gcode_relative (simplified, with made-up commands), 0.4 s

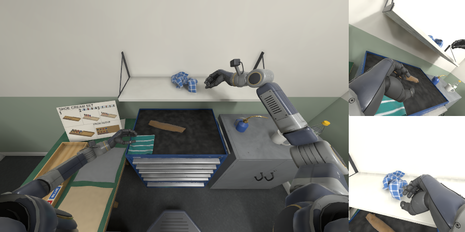R 666 -175 1372, 21 67 -72, 98 -9 20, 16, tips 15 31 125, 21 62 125, 4 63 125, -12 63 122, -28 65 109. L 500 237 1120, 4 -96 -26, -98 0 -18, 30, tips 15 -24 124, 21 -69 125, 4 -69 126, -13 -70 122, -27 -71 109. Base. Head 0 46. Camera 115 0 1698, 70 0 -72, 0 -100 0

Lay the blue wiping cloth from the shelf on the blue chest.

T1 G91 G1 X44.9 Y5.0 Z-11.9
T2 G91 G1 X0.3 Y0.0 Z-0.1 A0.0 B0.0 C0.0 S29.6
